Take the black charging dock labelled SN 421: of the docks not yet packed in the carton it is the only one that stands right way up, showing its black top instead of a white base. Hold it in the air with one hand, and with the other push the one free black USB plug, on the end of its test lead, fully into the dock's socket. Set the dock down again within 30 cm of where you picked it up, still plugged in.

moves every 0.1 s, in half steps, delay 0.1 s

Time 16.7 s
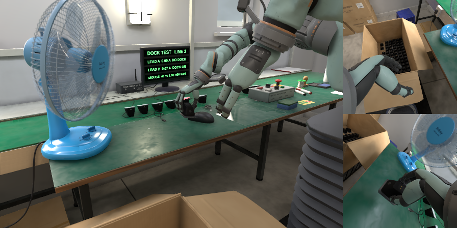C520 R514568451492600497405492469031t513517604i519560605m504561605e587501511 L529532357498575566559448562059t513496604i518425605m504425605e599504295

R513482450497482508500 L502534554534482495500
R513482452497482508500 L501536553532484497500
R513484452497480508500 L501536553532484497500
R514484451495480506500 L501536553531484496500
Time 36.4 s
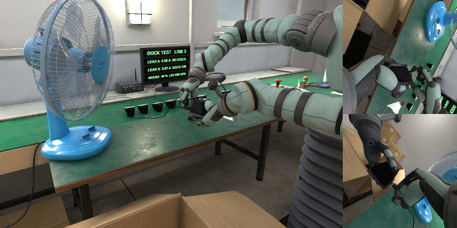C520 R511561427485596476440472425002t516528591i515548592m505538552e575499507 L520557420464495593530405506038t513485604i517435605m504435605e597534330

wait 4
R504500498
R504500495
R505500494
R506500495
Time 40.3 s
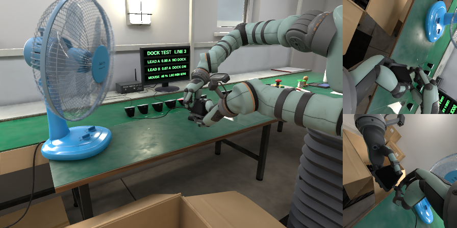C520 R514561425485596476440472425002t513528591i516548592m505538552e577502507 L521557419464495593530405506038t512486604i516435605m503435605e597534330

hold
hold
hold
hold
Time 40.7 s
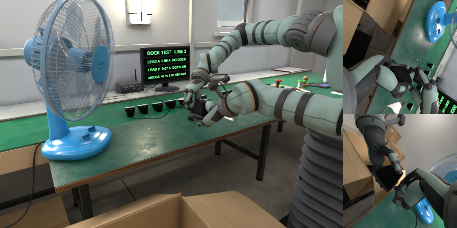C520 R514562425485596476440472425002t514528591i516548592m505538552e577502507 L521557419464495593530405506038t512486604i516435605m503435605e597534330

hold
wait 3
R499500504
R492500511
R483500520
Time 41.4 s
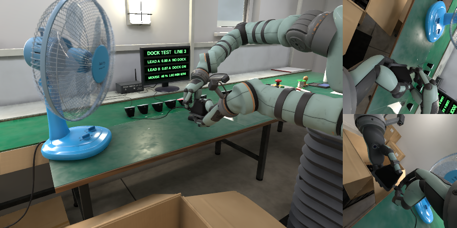C520 R514561426486596475440472425002t515528591i516548592m505538552e577502507 L520557420464495593530405506038t513485604i517435605m503435605e597534330

R476500525e489468494
R479498522502500501500e496482499
R485498516e500502500
R494500511e502502501
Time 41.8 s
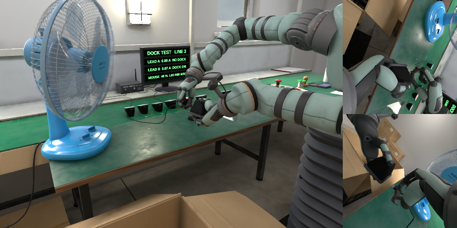C520 R509561431485596476441472425002t516528591i516548592m505538552e575497507 L520557420464494593530405506038t513486604i517435605m503435605e597533331

Re502502501
hold
hold
hold
hold
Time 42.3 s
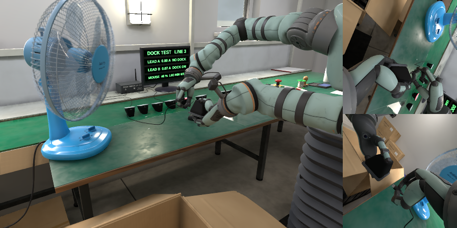C520 R508561432485596476440472425002t516528591i516548592m505538552e575497507 L520557420464494593530405506038t513486604i517435605m503435605e597533331

hold
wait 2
R509500492498502499500e495488496
R516500482500504497500e489480492
R520500477501504496500e490490493
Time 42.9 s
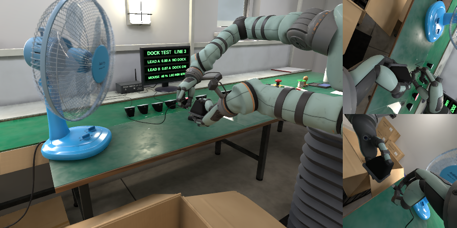C520 R509561431486596476439472426002t516528591i516548592m505538552e575496506 L520557420464495593530405506038t513486604i517435605m503435605e597533331

R520498477498504496500e497502498
Re498504499
R507500498
hold
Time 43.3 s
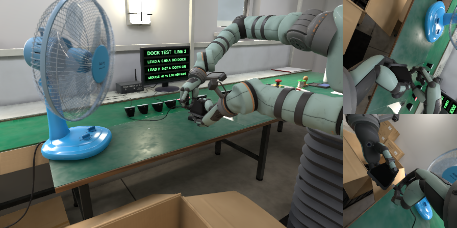C520 R512561427487596475437473427002t516528591i516548592m505538552e574495506 L520557420464495593531405506038t513486604i517435605m503435605e597534330

hold
R501500498
hold
Lt504461484
hold
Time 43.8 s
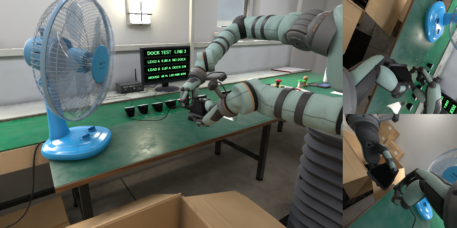C520 R512561427487596475437473427002t516528591i516548592m505538552e574495506 L520557420464495593530405506038t513486604i517435605m503435605e597534330

hold
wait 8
R504500498501504498500
R504500495500506497500
R504502495498506499500
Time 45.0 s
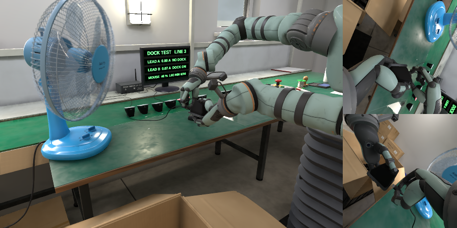C520 R512561427488596476435474428002t516528591i516548592m505538552e574496506 L520557420464495593530405506038t513486604i517435605m503435605e597534330

R505502496497506500500
R504500498499504502500
hold
hold
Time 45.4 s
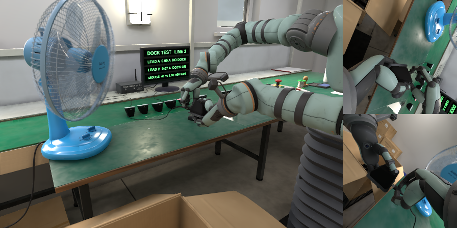C520 R512561426487596475433473431002t516528591i516548592m505538552e576501507 L520557420464495593530405506038t513486604i517435605m503435605e597534330

hold
Lt503461484i500526492
hold
hold
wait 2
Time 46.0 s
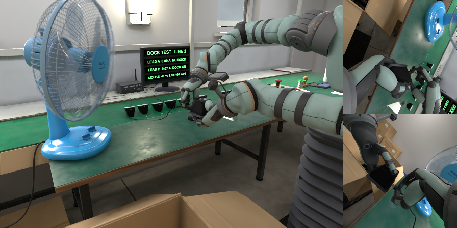C520 R512561426487596475433473431002t516528591i516548592m505538552e576501507 L520557420464495593530405506038t512485604i517435605m503435606e597534330

hold
R504502498
R505502496
R506500495
R506500495 Lm501515495
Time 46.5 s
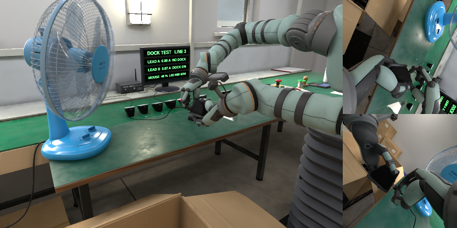C520 R512561426487596475433473431002t516528591i516548592m505538552e576502507 L520557420464495593530405506038t511485604i517435605m503435606e597534330

R506502495
R508504493
R508504493
R508504493
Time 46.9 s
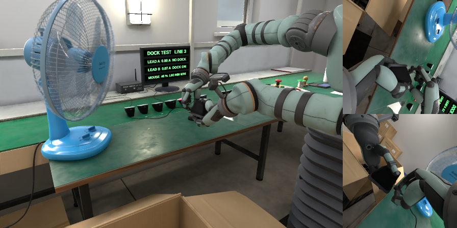C520 R513561425487596475433473431002t516528591i516547591m505538552e576503507 L520557420464495593530405506038t511486604i517435605m503435605e597534330

R508500496
R508496496
R508500496
R506504495
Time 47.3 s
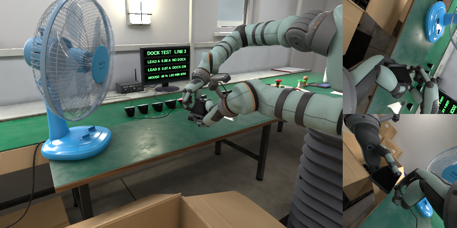C520 R514561425487596475433473431002t515528591i516547591m505538552e577504507 L520557419464495593530405506038t511486604i517435605m503435605e597534330

R506500495
R507496498
R507498498
R508502496 Lt506460484i501525493m500514496
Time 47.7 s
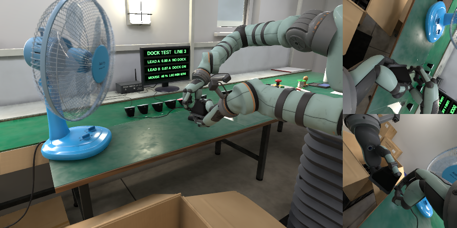C520 R514561424487596475433473431002t515528591i516547591m505538552e577504507 L520557419464495593530405506038t511486604i517435605m503435605e597534330

hold
R505502496
hold
hold
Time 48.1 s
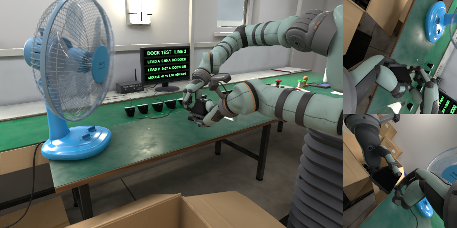C520 R514561424487596475433473431002t515528591i516547591m505538552e577504507 L521557419464495593530405507038t511486604i518435605m503435605e597534330

R508502493502500497500t502515492i503486490
R509502492504500495500t503519488i504483486
R510498493502500497500t503520488
R512494494t504521487i505481485
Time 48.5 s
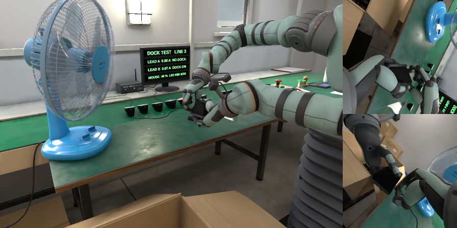C520 R514562424489597477432475431002t514528591i516547591m505538552e576504507 L521557419464495593530405507038t512486604i518435605m503435605e597534330

R510500493
R509504492499500502500
R509500494496500505500
R511496496495500506500
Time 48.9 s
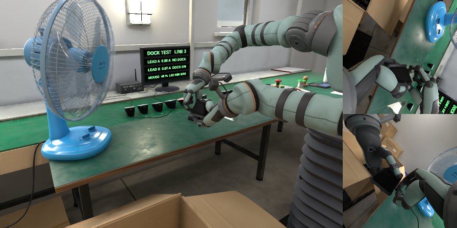C520 R515561423488596476432474431001t513529591i515547591m505538552e576504507 L521557419464495593530405507038t512486604i518435605m503435605e597534330

R511500496496498505500 Lt507460484
R509506494498498503500
R509502494
R510496497
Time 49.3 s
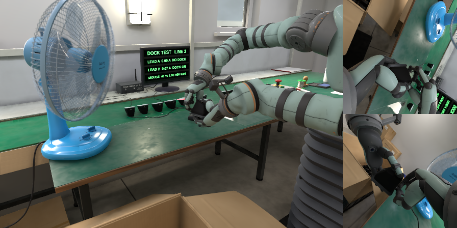C520 R515562423485595473434470431001t513529590i515548592m505538552e578507508 L521557419464495593530405507038t513486604i518435605m503436605e597534330

R508498496502500497500
R508500493504500495500
hold
R508502496
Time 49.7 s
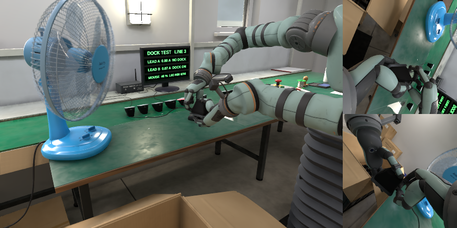C520 R515561423487596475433473431001t512529590i515548592m505538552e577506507 L521557419464495593530405506038t514486604i518435605m503436605e597534330

hold
hold
R508500496
Rt507520488
hold
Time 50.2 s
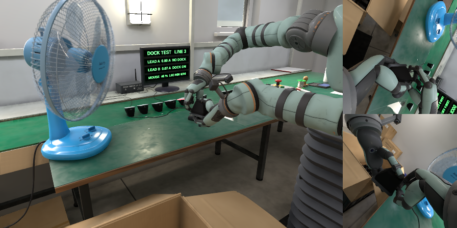C520 R515561423487596475433473431001t512529590i515548592m505538552e577506507 L521557419464495593530405506038t515486604i518435605m503436605e597534330

Lt502460484
hold
hold
hold
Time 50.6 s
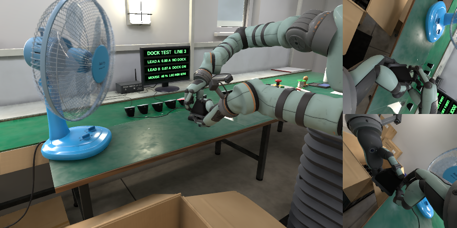C520 R515561423487596475433473431001t513529590i515548592m505538552e577506507 L521557419464495593530405506038t514486604i518435605m503436605e597534330

hold
hold
R503498502
R499498504t506515492i504484489
R500498503t501506498i501494497
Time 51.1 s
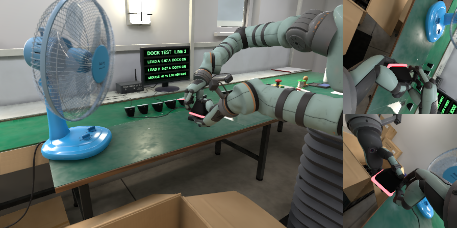C520 R515561423487596475433473431001t513529590i515548592m505538552e577505507 L521557419464495593530405506038t514486604i518435605m503436605e597534330

Rt499500500i500501500
Rt499499500
Rt500498499i500502499
Rt500498499i500502499
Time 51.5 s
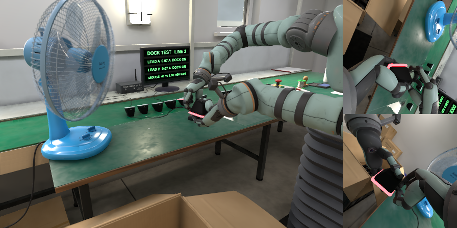C520 R515561424487596475433473431003t512528591i515549592m505538552e577504507 L520557420464495593530405506038t513486604i519435605m503436605e597534330

Rt500495500i499506500m500500502
Rt501495500i499506500m500499505
Rt502498500i500504500
Rm500500505
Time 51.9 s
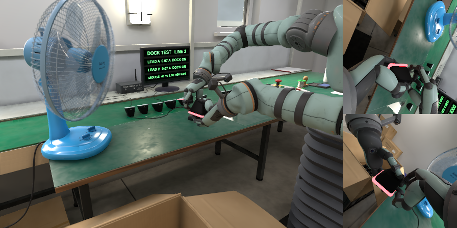C520 R515561424487596475433473431010t513524590i514554592m505537554e577504507 L520557420464495593530405506038t513486604i519435605m503436605e597534330

R500502500m500500505
R494502508
R489500514m500500503
R487498518m500500502
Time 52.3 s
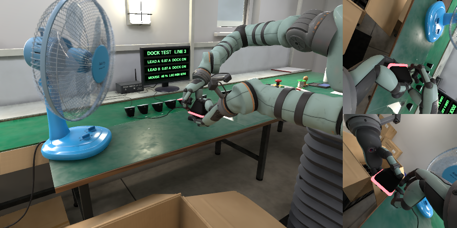C520 R514561424487596475433473431010t514524590i515556592m505537561e577503507 L520557420464495593530405506038t513486604i519435605m503436605e597534330

R488500516
R493500510
hold
hold
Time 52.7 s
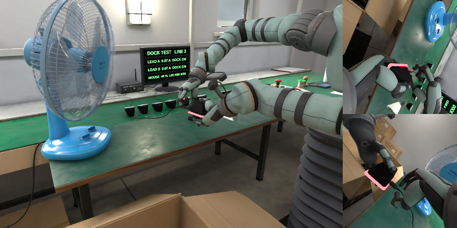C520 R511561428487596475433473431010t514524590i515556592m505537562e575498507 L520557420464495593530405506038t513486604i519435605m503436605e597534330

hold
hold
R504500498502502501500t500501500i500498499
R504500498503504502500t501505499i501494498m500500498
R503502500504506505500t500501500i500498499m500499500
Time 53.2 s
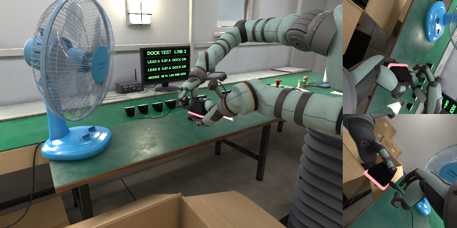C520 R511561428486596476432473431009t514524590i515555591m505537562e576499507 L520557420464495593530405506038t513486604i519435605m503436605e597534330

R503502500504506505500t501506498i501494498m500500498
R504500498502506504500t500499501i499502501m500500501
R504500498502506504500
R503500500504506505500
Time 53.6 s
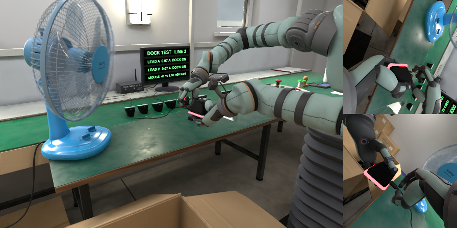C520 R511561428482596479430472434004t515528590i515552590m505537561e579506508 L520557420464495593530405506038t513486604i519435605m503436605e597534330

R503500500502506507500
R503502500504506505500t500499500
R504500498502504504500
hold
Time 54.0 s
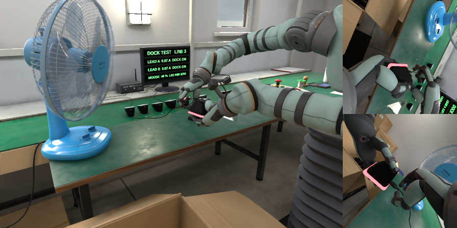C520 R511561428477596482428471437007t515525590i515554591m505537562e581513508 L520557420464495593530405506038t513486604i519435605m503436605e597534330

hold
hold
Rt500505500i501495500
hold
Rt500504500
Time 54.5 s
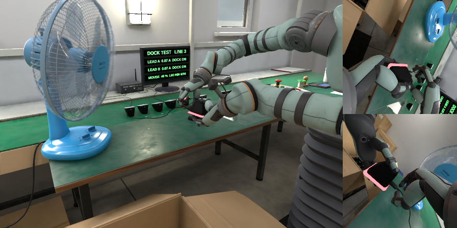C520 R511561428477596482428471437005t515527590i515552592m505537562e581514508 L520557420464495593530405506038t513486604i519435605m503436605e597534330

Rt500502500i500495500
Rt500501500i500495500 Lt504460484i498526493m501514496
Rt500502500
Rt500503500i501495500
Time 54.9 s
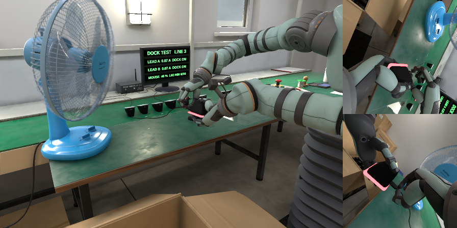C520 R511561428477596482428471437000t515530591i515547592m505537562e581514508 L520557420464495593530405506038t513486604i518435606m504435605e597534330

Rt500501500i500500499
Rt501503498i501496498m500500499
Rt501508495i502492494m500500497
Rt501511493i502489493
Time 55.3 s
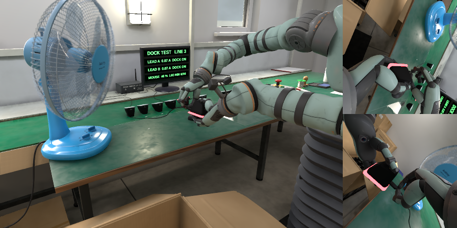C520 R511561428477596482428471437000t515531590i516545592m505537562e581514508 L520557420464495593530405506038t513486604i518435606m504435605e597534330

Ri501489493m500500497
R504502498t501512493i499487492m500500497
Rt502512493
R504502495t502509495i502490494m500500497
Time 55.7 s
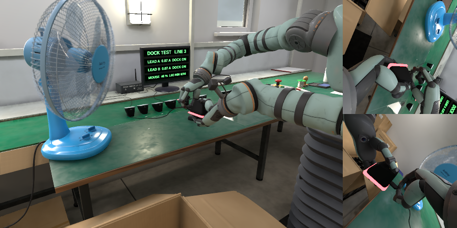C520 R511561428477596482428471437000t514532590i516545592m505537558e581514508 L520557420464495593530405506038t513486604i518435606m504435605e597534330

R508502493t501505497i500494496
Rt502506497i501493496m500500498
R506500495t502507496i502492495m500500498
Rt502509495i502491494m500500498
